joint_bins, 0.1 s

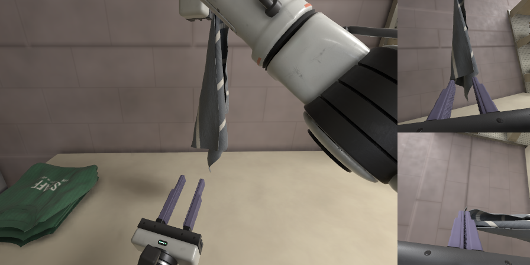R joints 115 -15 -53 37 0 -87 142, 690 -56 1477, 91 -41 -8, -7 3 -100, 2. L joints 12 13 -41 114 115 28 -105, 559 18 1066, 90 -30 31, -32 -95 0, 40. Torso joints 357. Base. Head 0 22. Camera 163 0 1363, 93 0 -38, 0 -100 0

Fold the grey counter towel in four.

128 128 128 128 128 128 128 0 128 128 128 128 128 128 128 79 128 128 128 128 128 128
